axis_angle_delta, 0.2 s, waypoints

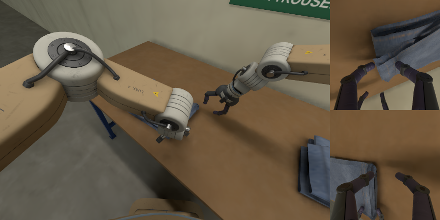R 535 -184 862, 29 27 -92, -57 -72 -40, 46, tips 0 -32 146, 0 31 147. L 444 -33 841, 58 -12 -80, 59 73 33, 45, tips 0 31 146, 0 -30 147. Base. Head 3 49. Camera 105 3 1320, 66 4 -75, 6 -100 0

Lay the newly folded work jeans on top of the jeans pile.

right position: -0.3 0.3 0.9; rotation: 0.22 0.94 0.26 1.2; gripper: 4.7; thumb: 0.0 0.0 0.0; index: 0.0 0.0 0.0
left position: 0.0 0.0 0.0; gripper: 4.5; thumb: 0.0 0.0 0.0; index: 0.0 0.0 0.0
base: 0.0 0.0 0.0
